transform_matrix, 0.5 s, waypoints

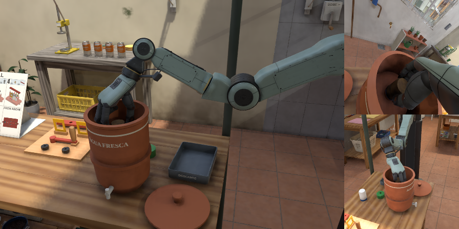R 836 -52 227, 0 -1 -100, 85 53 0, 47, tips 20 22 149, 31 88 150, 8 88 150, -13 52 68. Camera 666 775 681, -1 -89 -45, -100 2 -1
matrix: -0.532 0.847 0.004 0.836 0.847 0.532 -0.011 -0.052 -0.011 -0.002 -1.000 0.227; gripper: 0.047; thumb: 0.020 0.022 0.149; index: 0.031 0.088 0.150; middle: 0.008 0.088 0.150; ring: -0.013 0.052 0.068

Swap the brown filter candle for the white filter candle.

matrix: -0.847 0.531 0.003 0.835 0.531 0.847 -0.004 -0.053 -0.005 -0.002 -1.000 0.227; gripper: 0.029; thumb: 0.020 0.034 0.147; index: 0.030 0.082 0.149; middle: 0.008 0.082 0.149; ring: -0.013 0.049 0.074
